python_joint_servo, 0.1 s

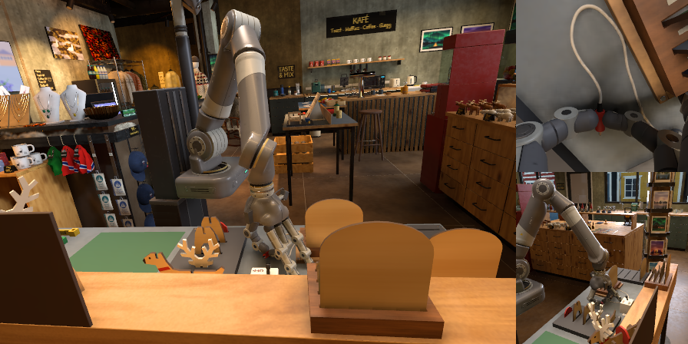R joints 11 26 -41 129 23 39 -59, 344 -308 11, 4 -2 -100, 88 -47 4, 4, tips 0 -17 158, 30 105 171, 0 10 160, -30 107 171. Torso joints 728. Base. Camera 505 -911 454, -26 91 -32, 97 25 -8
arm.servo_j([0.192, 0.449, -0.719, 2.244, 0.398, 0.681, -1.032])
arm.gripper.move(0.004)
arm.move_thumb(0.000, -0.017, 0.158)
arm.move_index(0.030, 0.105, 0.171)
arm.move_middle(0.000, 0.010, 0.160)
arm.move_ring(-0.030, 0.107, 0.171)
torso.move(0.728)
base.move(0.000, 0.000, 0.000)

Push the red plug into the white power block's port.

arm.servo_j([0.182, 0.429, -0.736, 2.224, 0.331, 0.727, -1.048])
arm.gripper.move(0.000)
arm.move_thumb(0.000, 0.002, 0.146)
arm.move_index(0.030, 0.100, 0.175)
arm.move_middle(0.000, -0.018, 0.139)
arm.move_ring(-0.030, 0.108, 0.170)
